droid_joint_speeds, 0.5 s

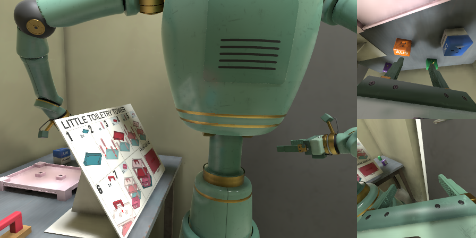R joints -53 21 8 98 -61 58 -151, 146 -257 140, 71 65 -28, 68 -73 3, 110. L joints -49 64 2 79 147 -31 -102, 198 549 94, 48 -26 -84, 60 80 9, 66. Torso joints 507. Base. Camera -631 124 346, 99 3 -16, 4 -100 4

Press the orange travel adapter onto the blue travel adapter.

[0.00, 0.00, 0.00, 0.00, 0.00, 0.00, 0.00, 0.00, 0.05, -0.43, 0.29, -0.19, -0.05, -0.53, 0.08, 0.40, 0.001, 0.000, 0.000, 0.000]
